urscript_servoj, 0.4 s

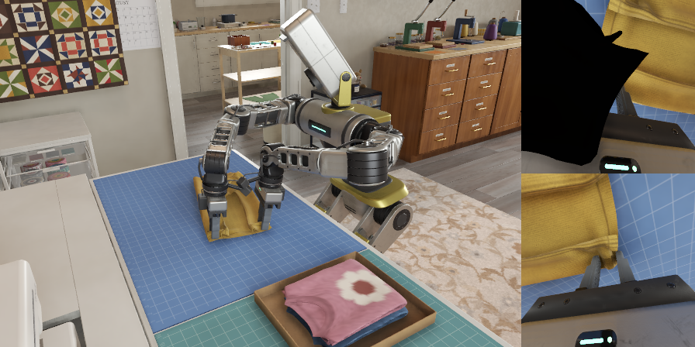R joints 97 -11 -103 47 99 -82 -107, 528 81 780, 10 -2 -99, 25 97 0, 28. L joints 105 40 -106 122 87 -75 67, 390 116 781, 17 -4 -98, -25 -97 -1, 28. Torso joints 227. Base. Camera 865 993 1395, -43 -80 -42, -87 49 -3
servoj([1.6909, -0.1986, -1.7934, 0.8263, 1.7270, -1.4391, -1.8742]) # right
rq_move(189) # right
servoj([1.8392, 0.6974, -1.8504, 2.1238, 1.5270, -1.3088, 1.1684]) # left
rq_move(189) # left
set_torso([0.227])
set_base([0.000, 0.000, 0.0000])

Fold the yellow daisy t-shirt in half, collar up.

servoj([1.7054, -0.1801, -1.8245, 0.8596, 1.7549, -1.4238, -1.8609]) # right
rq_move(206) # right
servoj([1.8347, 0.6792, -1.8493, 2.1242, 1.5197, -1.3069, 1.1860]) # left
rq_move(207) # left
set_base([0.000, 0.000, -0.0001])
